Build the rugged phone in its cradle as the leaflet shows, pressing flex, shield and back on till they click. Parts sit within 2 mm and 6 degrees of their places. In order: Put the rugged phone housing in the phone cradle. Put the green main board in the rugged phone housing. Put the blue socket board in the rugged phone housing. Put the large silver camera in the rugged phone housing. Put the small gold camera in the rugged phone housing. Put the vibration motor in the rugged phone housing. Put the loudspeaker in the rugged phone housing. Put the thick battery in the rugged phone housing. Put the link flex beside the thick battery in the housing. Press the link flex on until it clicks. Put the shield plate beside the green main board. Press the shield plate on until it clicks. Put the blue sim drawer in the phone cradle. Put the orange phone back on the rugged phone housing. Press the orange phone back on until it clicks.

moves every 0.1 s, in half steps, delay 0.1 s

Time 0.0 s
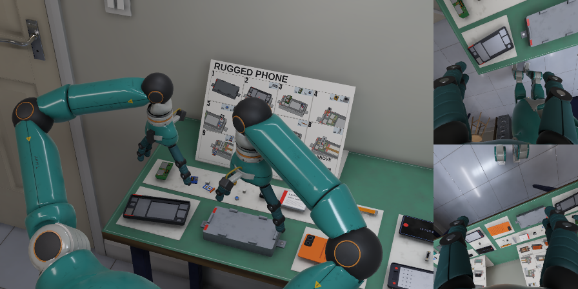C540 R509748495500600500424500565126t500425646i512574647m488574647e550718438 L459780564500600501576500435126t500575645i512426647m488426647e387738560

hold
B504498505
B513494518
B525489534
B537484549
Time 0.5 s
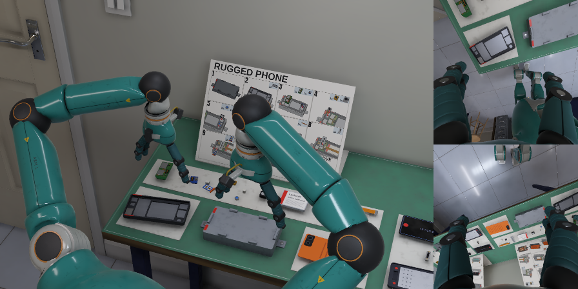C540 R510748499501600500422500563126t500425646i512574647m488574647e552718442 L458780566500600501578500438126t500575645i512426647m488426647e386738560

B546480560
B551479566
B551479567
B547481563
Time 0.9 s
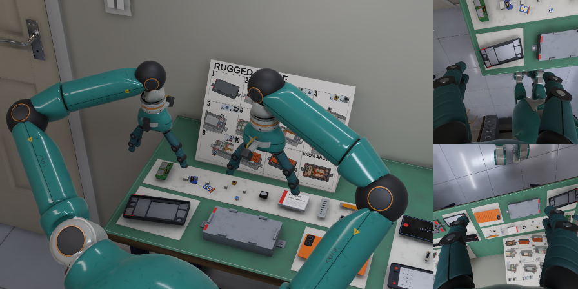C540 R517748521500600500412500548126t500425646i512574647m488574647e567718470 L454780578500600501588500453126t500575645i512426647m488426647e383738559

B540483554
B530487541
B517492524
hold
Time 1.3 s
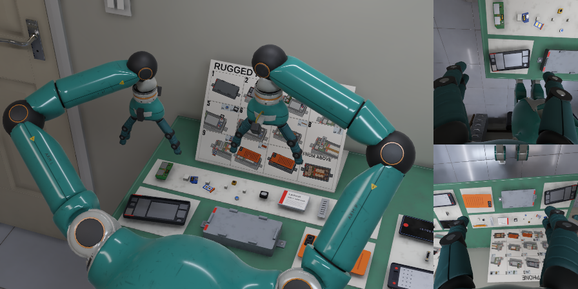C540 R519748541500600500406500534126t500425646i512574647m488574647e577718500 L448780588500600500594500466126t500575645i512426647m488426647e381738558

hold
hold
hold
hold
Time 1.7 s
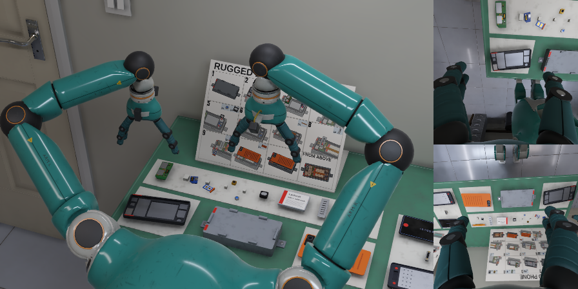C540 R518748540500600500406500534126t500425646i512574647m488574647e577718502 L447780587500600501594500467126t500575645i512426647m488426647e381738557

hold
hold
hold
hold
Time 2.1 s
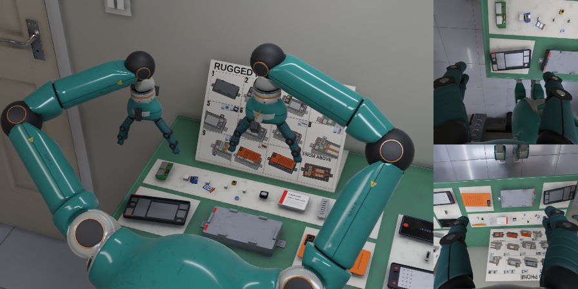C540 R519748541500600500406500534126t500425646i512574647m488574647e577718502 L447780587500600501594500467126t500575645i512426647m488426647e381738557

hold
hold
hold
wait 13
R514518507500490500500t500502500i500498500m500498500 L501512496500514500500t500497500i500503500m500503500
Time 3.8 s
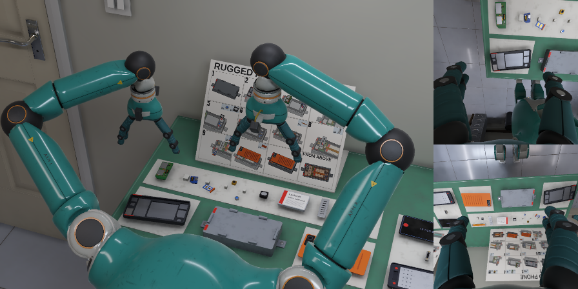C540 R519748541500600500406500534126t500425646i512574647m488574647e577718503 L447780587500600501594500467126t500575645i512426647m488426647e381738557

R532538514500476500500t500511500i500489500m500489500 L503528492500530500500t500489500i500511500m500511500
R548556522500466500500t500512500i500488500m500488500 L505542489500544500500t500488500i500512500m500512500
R561568528500458500500t500511500i500489500m500489500 L503552485499556502500t500489500i500511500m500511500
R570580532500450500500t500508499i500490499m500490499e555556496 L502560482500566500500t500492500i500509500m500509500
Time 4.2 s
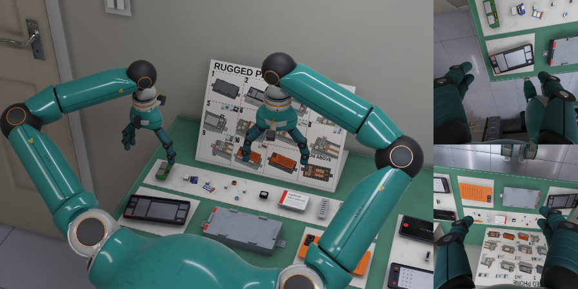C540 R526757544500600500401500515110t500436646i512563647m488563647e583723503 L448787585500600501583501444110t500564646i512437647m488437647e380740558

R576590533500444500500t500506500i500489500m500489500e556560491 L503566481500572500500t500494500i500504500m500504500
R579592533500442500500t500505500i500489500m500489500e553562489 L506566480500574500500i500504500m500504500
R580592536500442500500t500506500i500488500m500488500e548564489 L506568480499576502500t500499501i500505500m500505500
R580590536500442500500t500507500i500489496m500489496e540556486 L505562482499574502500t500502500i500502500m500502500
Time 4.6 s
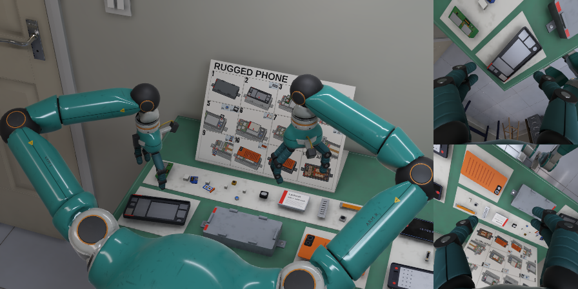C540 R543776552500600500403500474091t500443646i512551647m488551647e594736502 L449801581499600501542501409097t500558646i512443647m488443647e378744559

R578590534501442498500t500508500i500489492m500489492 L504556483500570500500t500498500i500503500m500503500
R580592536503442499500t500508500i500487485m500487485 L502546487500564500500t500484500i500512500m500512500
R576588533502444501500t500509497i500488487m500488487 L502536489500552500500t500497500i500502500m500502500e501506503
R572582533500448500500t500509493i500489491m500489491 L501532491500534500500t500502499i500497500m500497500
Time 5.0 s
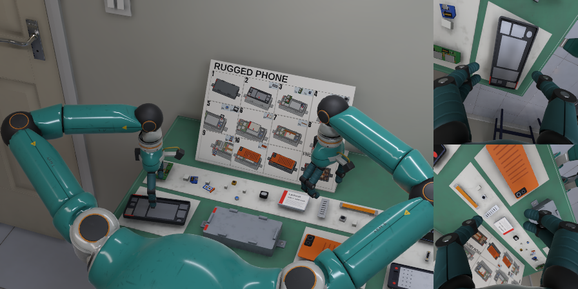C540 R560796559500600500423500436066t500452646i512535636m488535636e603749499 L449812578498600501494501400083t500551647i512451647m488451647e378748560

R562570529501454498500t500509490i500490497m500490497 L503530492500516500500
R548556522501464498500t500511487i500489499m500489499 L500534493500506500500
R533540515501474498500t500511490i500495500m500495500 L501532496
R519522508501486498500t500509493i500495500m500495500 L501520498
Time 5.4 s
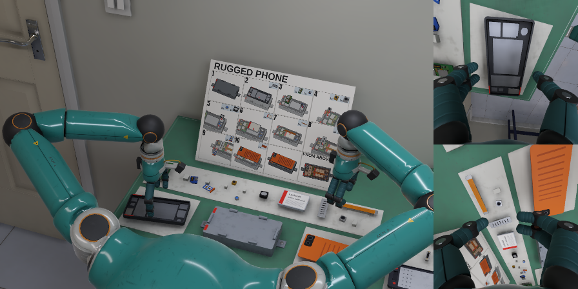C540 R572810565500600500446500416040t500465634i512523631m488523631e606757498 L450819576498600502482501402094t500557645i512445647m488445647e378749561

Rt500507497i500497500m500497500 L500508500
Rt500506499
Rt500505500
Rt500503500
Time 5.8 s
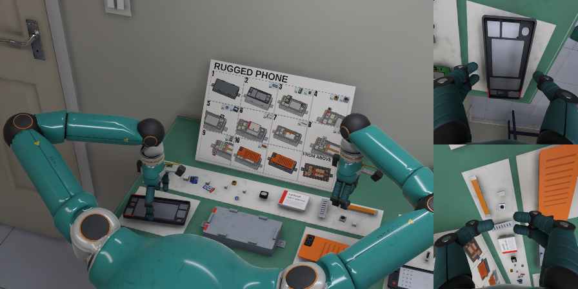C540 R574812565501600500449500414029t500473629i512519631m488519631e607759498 L450821576498600502482501402095t500557645i512445647m488445647e378750562

Rt500506498i500497498m500497498
Rt500503500i500499500m500499500
Rt500504499i500497499m500497499
Rt500502501i500501501m500501501
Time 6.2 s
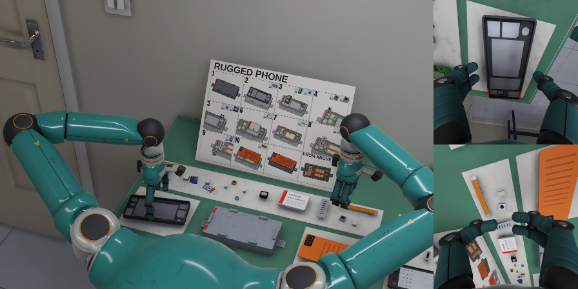C540 R574812565501600500449500414021t500479629i512517630m488517630e606759498 L450821576498600502482501402095t500557645i512445647m488445647e378750562

Rt500503499i500498499m500498499 L500508500
Rt500501501i500502501m500502501 L500516500499502497500
Rt500500501 L500520500
L498518499501500498500
L500520500501500498500
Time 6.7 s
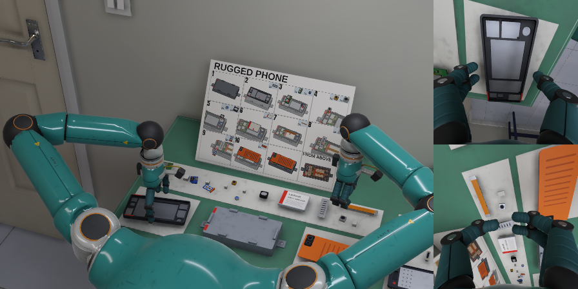C540 R573812565501600500449500414020t500481629i512518630m488518630e606759498 L450824576500600501481501402095t500557645i512445647m488445647e378751562

L500518500
L500510500
hold
hold
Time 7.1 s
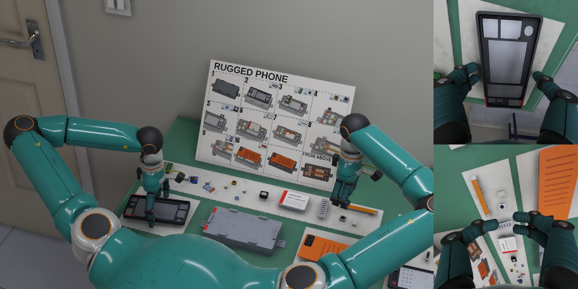C540 R573812565501600500449500414021t500480630i512518631m488518631e606759498 L450827576500600502481502402095t500557645i512445647m488445647e378752562

Lt500494500i500503500m500503500
Lt500493500i500511500m500511500
hold
Lt500494500i500504500m500504500
Lt500497501
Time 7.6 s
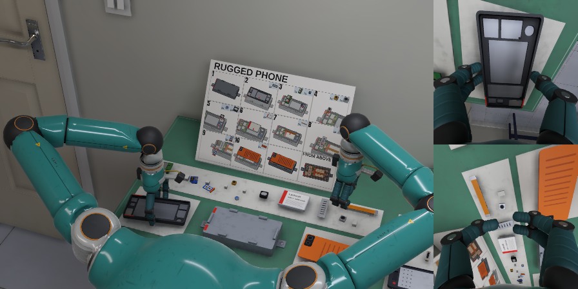C540 R573812565501600500449500414021t500480630i512518631m488518631e606759498 L450827576500600502481502402080t500551645i512453647m488453647e378752562

Li500503500m500503500
Lt500492500i500510499m500510499
Lt500486499i500514499m500514499
Li500512499
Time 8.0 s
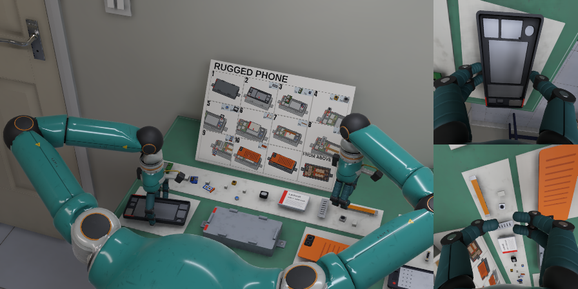C540 R573812565501600500449500414021t500480630i512518631m488518631e606759498 L450827576500600502481502402078t500549646i512454647m488454647e378752562

Lt500481498i500515499m500515499
hold
L500492500i500515498m500515498
L500482500
L504470498
L513464494t500483499i500514499m500514499
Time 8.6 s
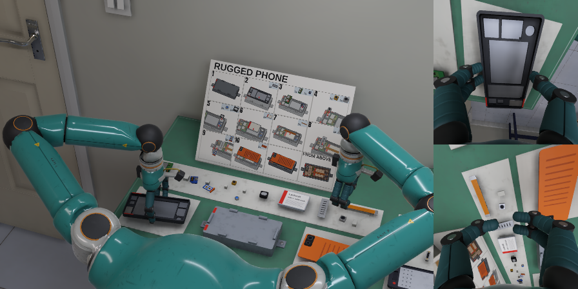C540 R573812565501600500449500414021t500480630i512518631m488518631e606759498 L450825576500600502481502402076t500549645i512456646m488456646e378752562

L537468488500502500500t500484499i500512499m500512499e529478514
L564478480500504500500t500485499e557474530
L588484472500508500500t500486499i500511499m500511499
L601490466500508500500
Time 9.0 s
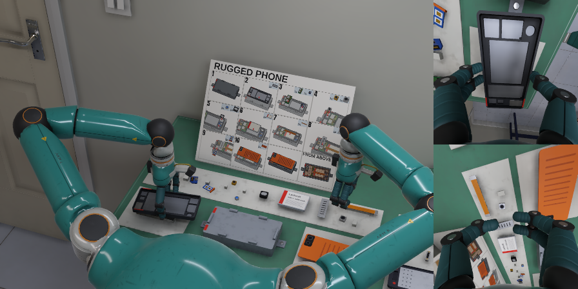C540 R573812565501600500449500414021t500480630i512518631m488518631e606758498 L460819573500600502479502402077t500549645i512456646m488456646e384748565

L611490463500508500500i500510499
L613492459500508500500m500510499e622480533
L612492461500510500500e620480521
L607492465500508500500e615484511
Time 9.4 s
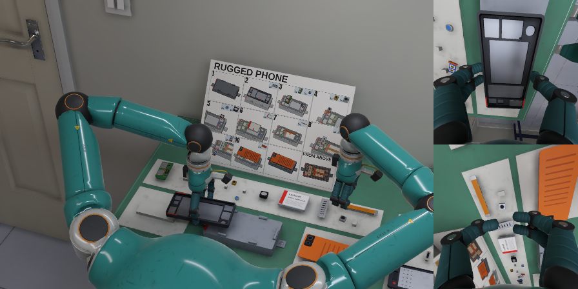C540 R573812565501600500449500414021t500480630i512518631m488518631e606759498 L484817565500600502472502404077t500549645i512455646m488455646e408744574

L592494470498508499500t500487500
L574496475499506497500t500488500
L555498481501504498500i500510500m500510500
L540502486501504498500i500509500
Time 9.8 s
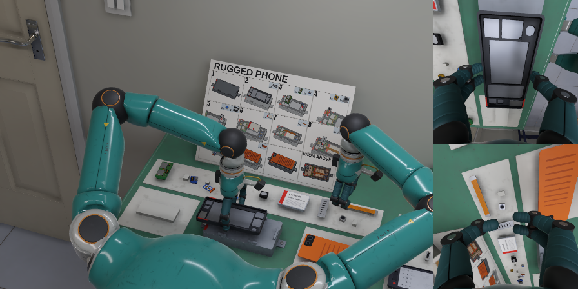C540 R574812565501600500449500414021t500480630i512518631m488518631e606759498 L502816559500600502468502405077t500550645i512456646m488456646e429742575

L527512492t500486500
L515518495
L506512499t500485499i500511499m500511499
L501504498
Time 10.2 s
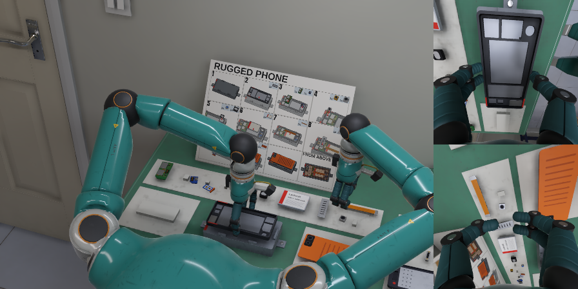C540 R573812565501600500449500414021t500480630i512518631m488518631e606759498 L508819557501600502466502406077t500549646i512455646m488455646e436744575

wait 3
Lt500487499
hold
hold
L502506501
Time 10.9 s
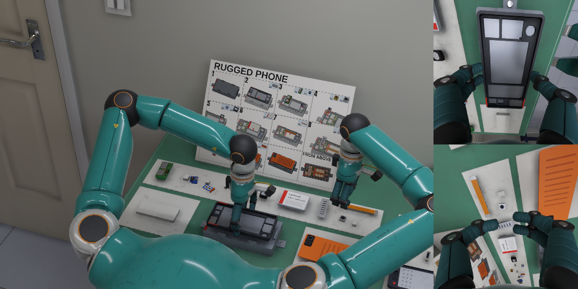C540 R573812565501600500449500414021t500480630i512518631m488518631e606759498 L508819557501600502466502406077t500550645i512456646m488456646e437744575

L502512501t500487500i500509500m500509500
L502514501
L502512501
L502512501
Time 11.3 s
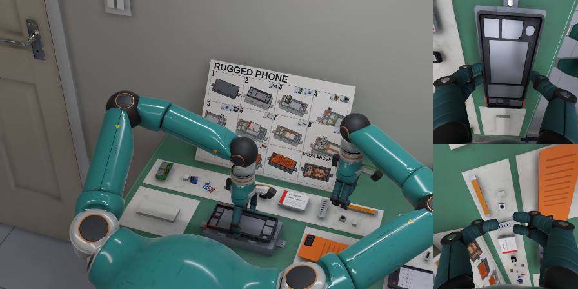C540 R573812565501600500449500414021t500480630i512518631m488518631e606759498 L508821557501600502466502406077t500549645i512455646m488455646e437745576

L500510500
L500506500t500484499i500512499m500513499
Lt500483499i500513499
Li500514499m500514499
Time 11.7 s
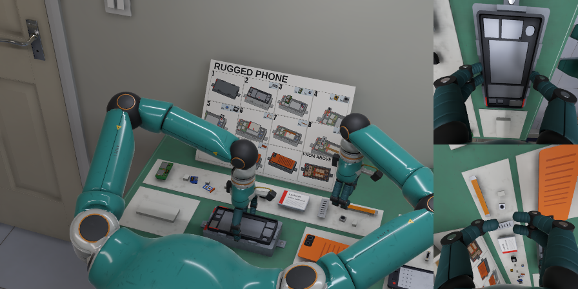C540 R573812565501600500449500414021t500480630i512518631m488518631e606759498 L508823557501600502466502406077t500549645i512455646m488455646e438746576

Lt500484499i500513499m500513499
Lt500485499i500512499m500512499
Lt500486499i500511499m500511499
hold
Lt500487499i500510499
L500500500t500490500i500508500m500508500
Lt500497500i500503500m500503500
Lt500501500i500499500m500499500
Lt500502500i500498500m500498500
Lt500503500i500496500m500496500
Lt500504500i500495500m500495500
Lt500505500i500493500m500493500
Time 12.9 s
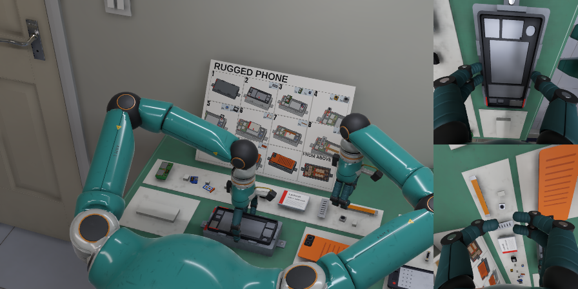C540 R573812565501600500449500414021t500480630i512518631m488518631e606759498 L508823557501600502466502406083t500553645i512453646m488453646e438747576

Lt500502500
hold
Lt500499500
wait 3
L500490500
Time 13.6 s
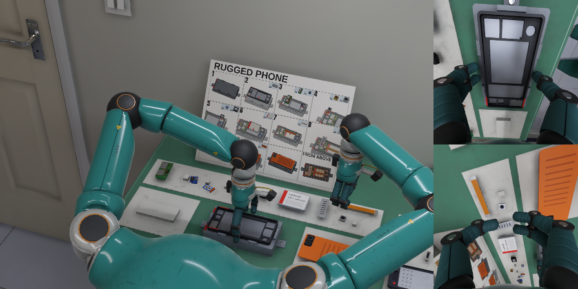C540 R573812565501600500449500414021t500480630i512518631m488518631e606759498 L508823557501600502466502406091t500555645i512447646m488447646e438747576

L500480500e497482493
L500476500
L500478500
hold
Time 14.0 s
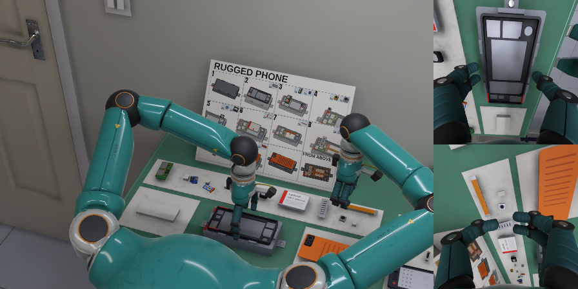C540 R573812565501600500449500414021t500480630i512518631m488518631e606759498 L508820557501600502466502406091t500555645i512447646m488447646e437744575

hold
hold
L500500500
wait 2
L490492512t500491500i500509500m500509500
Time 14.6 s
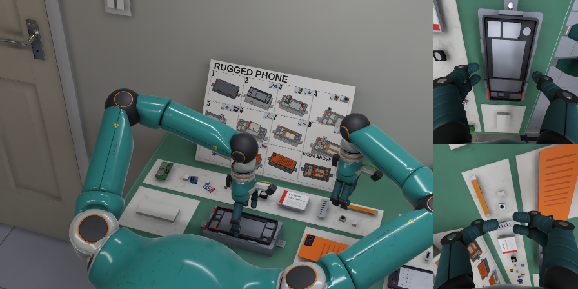C540 R573812565501600500449500414021t500480630i512518631m488518631e606759498 L508818557501600502466502406091t500555645i512447646m488447646e437743575

L477486523500494500500t500487496i500513496m500512496
L462488540500472500500i500512494m500512494
L450496554500448500500t500493496i500513487m500513487
L436500568500436500500t500495494i500512487m500512487
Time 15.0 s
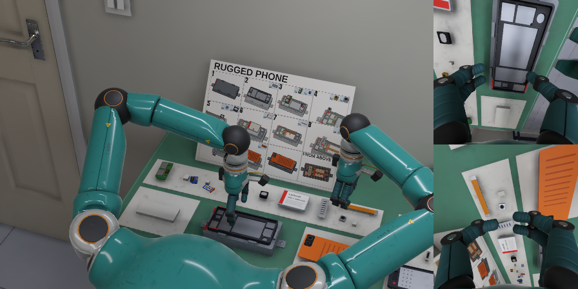C540 R573812565501600500449500414021t500480630i512518631m488518631e606759498 L502816564501600502480502402066t500543642i512460642m488459642e431743575

L424500579500432500500t500489489i500511490m500512490e420498495
L420500586500430500500t500489494i500499502m500499502e420498490
L421498584500432500500t500489497i500502502m500503502e426504489
L421500584500432500500t500503501i500503499m500502499e433510489
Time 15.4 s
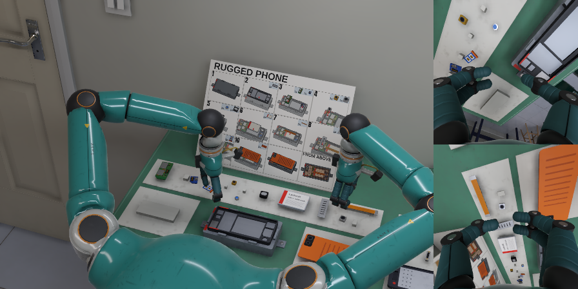C540 R573812565501600500449500414021t500480630i512518631m488518631e607759498 L486816581500600502531502405046t500532633i512469634m488469634e414743575

L421500584500432500500t500498496i500502496m500502496e439508486
L420500586500432500500t500502496e447508486
L423500584502434501500t500498496i500501499m500501499e457508489
L426502580502434501500t500499498e465512491
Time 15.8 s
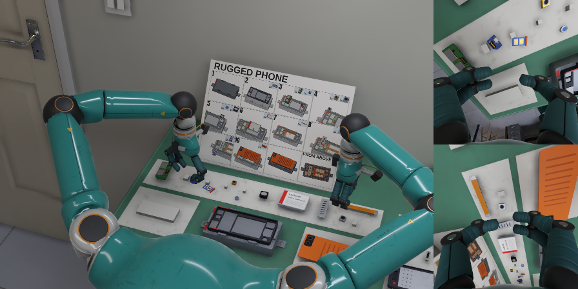C540 R573812565501600500449501414021t500480630i512518631m488518631e607759498 L468816599500600501573501432043t500530631i512471631m488471631e401745572

L433506573500438500500t500498500e476510493
L448510557500448500500t500498500
L465514539502462501500
L476524525502480501500
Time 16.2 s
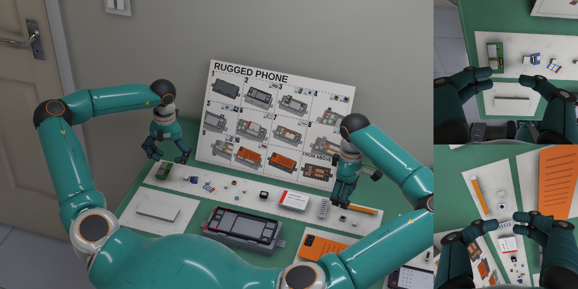C540 R573812565501600500449500414021t500480630i512518631m488518631e606759498 L455818613499600501595501468039t500529630i512473631m488472631e395747570

L482532520
L490538512
L497536505
L500522500
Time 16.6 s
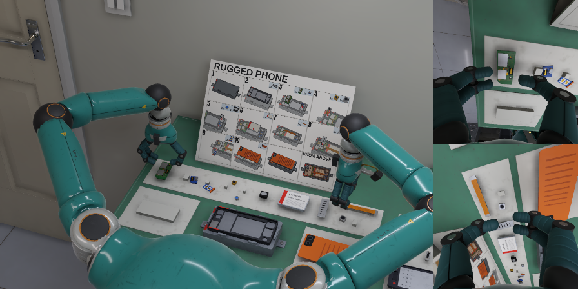C540 R573812565501600500449500414021t500480630i512518631m488518631e606759498 L452825617499600501596501474039t500528630i512473631m488473631e394750571

hold
hold
L500500500
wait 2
L500510500
L498518499
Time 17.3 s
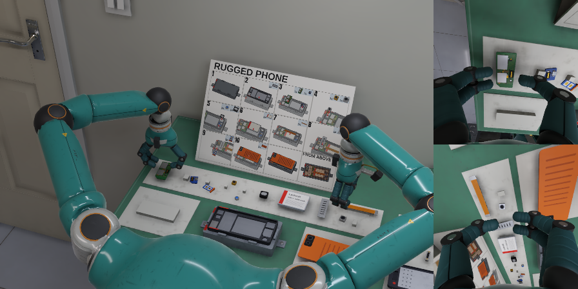C540 R573812565501600500449500414021t500480630i512518631m488518631e606759498 L452826616499600502596501473039t500528630i512473631m488473631e394751572

L497522501499500502500
L499520502
L500512500
L500504500
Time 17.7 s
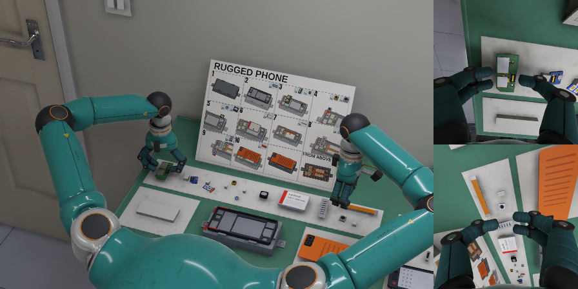C540 R573812565501600500449500414021t500480630i512518631m488518631e606759498 L451831617498600501596502473039t500528630i512473631m488473631e395753572

hold
hold
Lt500496500i500505500m500505500
hold
Lt500496500i500505500m500505500
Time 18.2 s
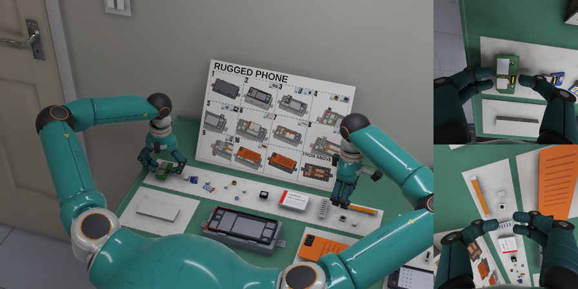C540 R573812565501600500449500414021t500480630i512518631m488518631e606759498 L451831617498600501596502473038t500528630i512473631m488473631e395753572

Lt500497500i500505500m500505500
Li500505500m500505500
Lt500502499i500501499m500501499
Lt500500499i500502499m500502499
Lt500499498
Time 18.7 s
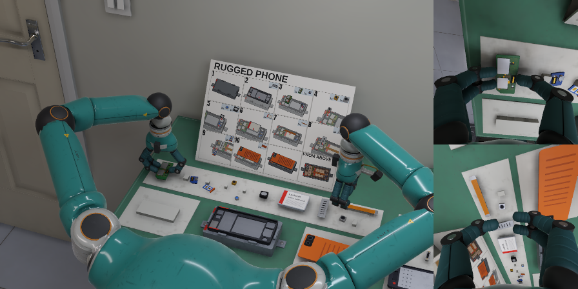C540 R573812565501600500449500414021t500480630i512518631m488518631e606759498 L451831617498600501596502473029t500525630i512479631m488479631e395753572

Lt500497499i500503499m500503499
hold
L500496500
L500488500t500497499
L502482497
L508482491
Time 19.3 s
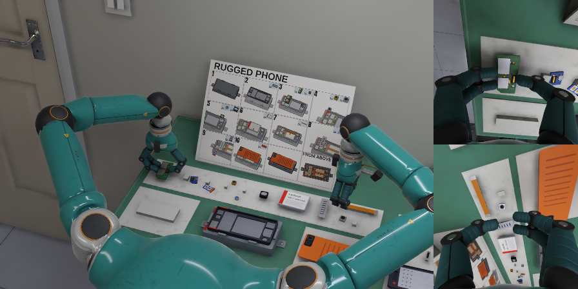C540 R573812565501600500449500414021t500480630i512518631m488518631e606759498 L451830616498600501596502473028t500525629i512480630m488480630e394753572

L516486479500502500500
L529488464e508484498
L544488445e514482500
L560486427500502500500e521480502
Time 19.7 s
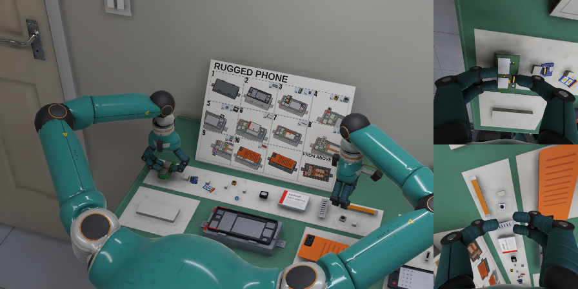C540 R573812565501600500449500414021t500480630i512518631m488518631e606759498 L455827612498600501596502473028t500525629i512480630m488480630e395750572

L568488415500504500500e528480504
L572486409e539480506
L573486407498504499500e548480507
L573486407e555480507
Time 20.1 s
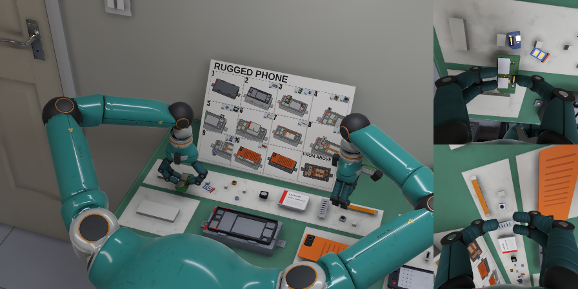C540 R573812565501600500449500414021t500480630i512518631m488518631e606758498 L469824595498600502596502471028t500525629i512480630m488480630e401746572

L575486408498504499500e563476506
L571488410
L566488419500502500500
L554492433500502500500
